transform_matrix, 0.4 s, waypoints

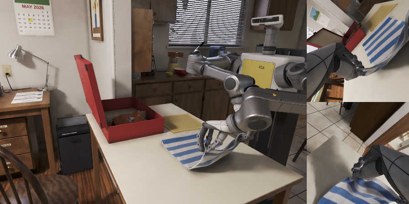R 469 301 133, 2 -17 -98, -10 98 -18, 0, tips 18 45 135, 27 55 136, 2 53 136, -11 49 131. L 673 322 134, 28 -14 -95, -10 98 -18, 0, tips 17 -44 135, 27 -55 136, 4 -53 135, -11 -51 132. Base. Camera 1116 864 522, -36 -88 -30, -93 37 3
right matrix: -0.995 -0.101 0.020 0.469 -0.103 0.979 -0.174 0.301 -0.002 -0.176 -0.984 0.133; gripper: 0.000; thumb: 0.018 0.045 0.135; index: 0.027 0.055 0.136; middle: 0.002 0.053 0.136; ring: -0.011 0.049 0.131
left matrix: -0.954 -0.105 0.280 0.673 -0.148 0.979 -0.140 0.322 -0.259 -0.175 -0.950 0.134; gripper: 0.000; thumb: 0.017 -0.044 0.135; index: 0.027 -0.055 0.136; middle: 0.004 -0.053 0.135; ring: -0.011 -0.051 0.132
base: 0.000 0.000 0.000

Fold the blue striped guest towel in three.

right matrix: -0.995 -0.101 0.022 0.468 -0.103 0.980 -0.172 0.312 -0.004 -0.173 -0.985 0.121; thumb: 0.021 0.080 0.118; index: 0.021 0.036 0.127; middle: 0.005 0.042 0.130; ring: -0.011 0.051 0.132
left matrix: -0.954 -0.105 0.279 0.672 -0.148 0.979 -0.138 0.334 -0.259 -0.174 -0.950 0.122; thumb: 0.021 -0.075 0.119; index: 0.020 -0.034 0.126; middle: 0.006 -0.044 0.129; ring: -0.011 -0.052 0.132
